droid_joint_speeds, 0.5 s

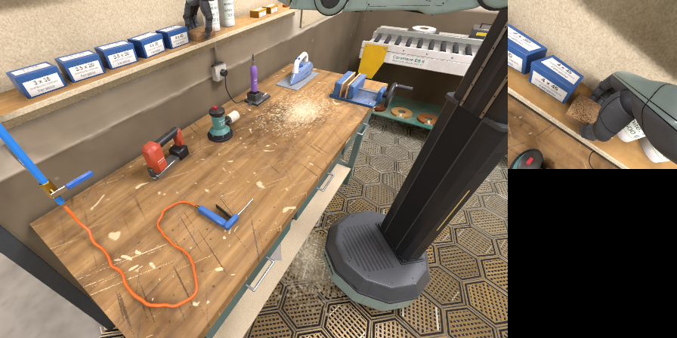R joints 31 79 31 -4 -64 11, 860 -450 1343, 16 -5 -99, 76 -63 15, 57, tips 19 17 149, 28 92 150, 5 92 150, -16 93 145. Torso joints 791. Camera 812 665 1593, -10 -73 -67, -99 16 -3

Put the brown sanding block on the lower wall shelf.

[0.00, 0.00, -0.04, 0.00, 0.03, 0.00, 0.64, 0.001, -0.004, 0.002, 0.000, 0.000, 0.000, 0.000, 0.000, 0.000, 0.000, 0.000, 0.000, 0.000]
